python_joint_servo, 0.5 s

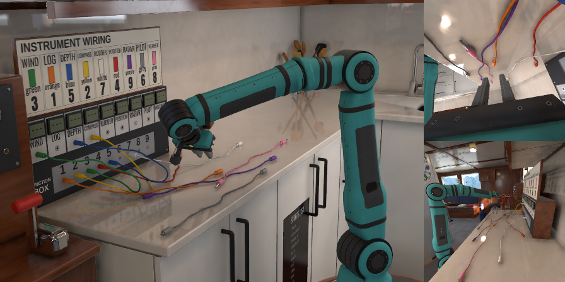R joints -46 0 103 -38 110 132, 521 256 96, 4 -77 -64, 100 5 1, 23. Camera -210 1647 541, 44 -86 -25, -89 -45 -2
arm.servo_j([-0.804, 0.002, 1.801, -0.665, 1.922, 2.299])
arm.gripper.move(0.023)

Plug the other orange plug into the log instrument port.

arm.servo_j([-0.668, -0.010, 1.893, -0.609, 1.891, 2.389])
